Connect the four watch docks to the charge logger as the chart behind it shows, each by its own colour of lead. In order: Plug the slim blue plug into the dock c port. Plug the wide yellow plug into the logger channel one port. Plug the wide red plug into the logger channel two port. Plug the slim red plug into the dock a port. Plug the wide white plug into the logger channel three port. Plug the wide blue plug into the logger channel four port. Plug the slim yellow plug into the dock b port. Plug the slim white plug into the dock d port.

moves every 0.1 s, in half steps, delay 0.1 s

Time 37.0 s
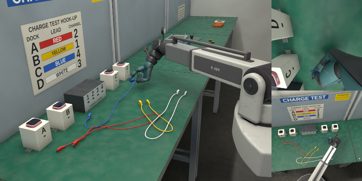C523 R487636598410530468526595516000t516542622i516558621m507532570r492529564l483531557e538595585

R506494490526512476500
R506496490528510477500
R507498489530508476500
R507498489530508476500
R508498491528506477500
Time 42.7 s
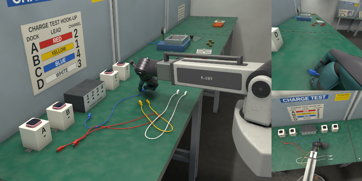C523 R502646588462585536575506566007t515529622i515566623m506536587r492532578l482532571e521601533

hold
R498502501
hold
R497500499
Rt500502500i500498500
R498502501t500505500i501495499
R498504501i501495499
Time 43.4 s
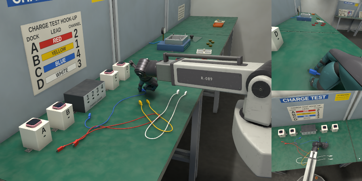C523 R502647588462585536575506566006t515530622i515565623m506536587r492532578l482532571e520602533

Rt500505500i500498500
Rt500504500i500502501
Rt500504500
Rt499504500i500498500
Rt499504500i500496499
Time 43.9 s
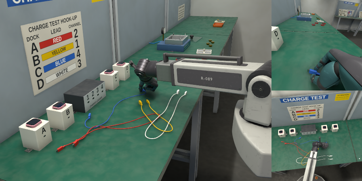C523 R502647588462585536575506566000t516537622i516564622m506536587r492532578l482532571e520602533

R500502500t499505500i500495499
Rt500505500
Rt499506499i499503500
Rt499505498m500500499r500500499
Rt500509496i501498500m501499496r500499496l501500497
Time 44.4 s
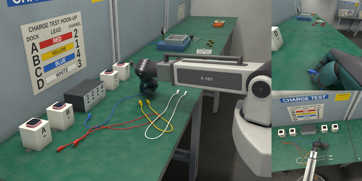C523 R502647588462585536575506566000t516539623i516561622m506536587r492532578l482532571e521602533

Rt500510495i501494499m501498496l502499496
Rm500498496r500499496
Rt499505498i500497499m500498496r500499496l502499496
Rt499502499i499500500m500498496r500499496l501499496
Rm500498496r500499496l501500497
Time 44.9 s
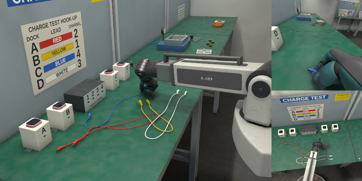C523 R502647588462585536575506566000t516542621i516561622m506536584r492530573l483531565e521602533

Ri500499500m500498496r500499496
Rt499504499m501498496l500501500
Ri500497499m501499496
R497496499t499505499
R497492499
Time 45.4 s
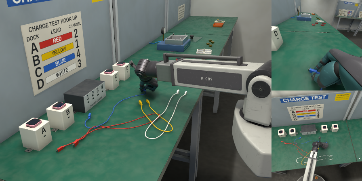C523 R502647588462585536575506566000t516542621i516562622m507535581r492529570l483531562e521602533

R498488501i500498500
R498488501t500505499
R498492501
hold
Ri500496499
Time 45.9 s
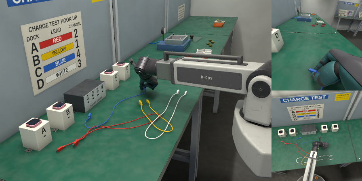C523 R502645588462586536575506566000t516542622i516562622m507535580r492529570l483531562e520600533

Rt499506498
Rt500508498i501495499
R500496500t500509497i501493499m500499496r500500497l501500499
R500492500t500509496l501500498
R497488499t500509496m500499496r500500496l501500497
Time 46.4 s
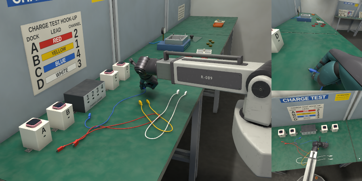C523 R502644588462585536575506566000t516542622i516561622m507535579r492529569l483531561e521600533

R497486499t500510496i501493498m500499496r500500496
R498486501m500499496
R498486501i501492498m500499496r499500497l501500499
R498488501
Rt500509497m501499497
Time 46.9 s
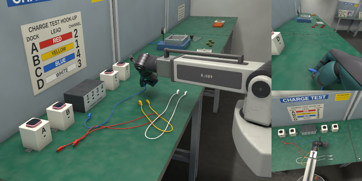C523 R502640588462585536575506566000t516543622i516561622m506534575r492529565l483531558e521597533

R500498500
hold
Rm500499497
hold
R497500499498500501500
R497496502493500504500
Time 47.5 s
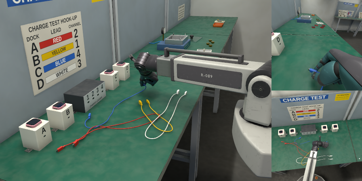C523 R502640588462586535575506566000t516543622i516561622m507534573r492529565l483531558e521596533

R496490505489498509500
R495482507483498514500
R493478508479498519500
R493478508476496523500t501510496i502490498m500499498r500500498
R493478508476496527500t501511495i502488497
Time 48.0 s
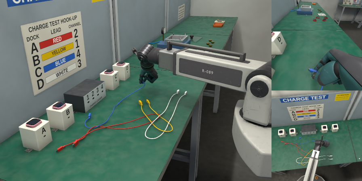C523 R501636589451584522572525565000t516543622i516561622m507534572r492529565l483531558e524590538

R492480509475498528500t501513494i502486496
R492484509475500528500t502515493i502485496
R493488508476500527500t502517492i503484495
R493488508476500527500t502519491i503482494
R493492508475500528500m500499498l500500499
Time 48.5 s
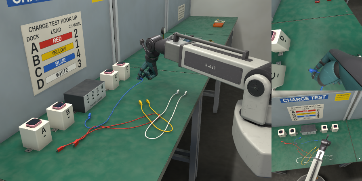C523 R498631591430571504561557556000t516543622i517560622m507533572r492529564l483531557e532583549

R493496508474500527500
R493500508473500525500
R491502508473500525500
R491504508473498525500
R493506508472496523500
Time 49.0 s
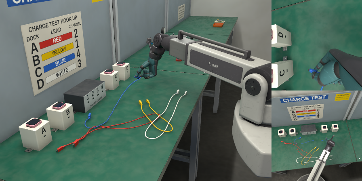C523 R496629592414550489543582538000t516543622i516560622m507533572r492529564l483531556e539583561

R493508508472494523500
R492512507473492522500
R492514507474492524500
R492514507474490524500
R492516507475488526500
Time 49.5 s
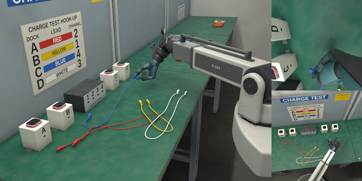C523 R494631594407525473521596517000t516543622i516560622m507533572r492529564l483531556e545591575

R491516508477488525500
R491516508481490523500
R488514507484490521500t502516493i502485496l501500501
R482510508490492515500t501511496i501491498
R478506510495496507500t501509497i501493498
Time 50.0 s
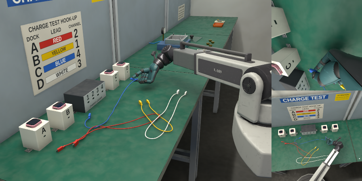C523 R491634595408499462499600500000t516543622i516561622m507533572r492529564l483531556e548603587

R482502505
Rt502510496
Rl501500501
hold
R497502502
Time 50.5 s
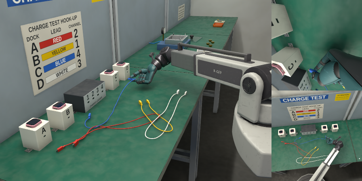C523 R488634596408497461497600499000t516542623i516560622m507533572r492529564l483531557e546606590

R482506508502500499500
R467512514503500498500
R455516519503500498500
R454516520503500498500
R462512517503500498500
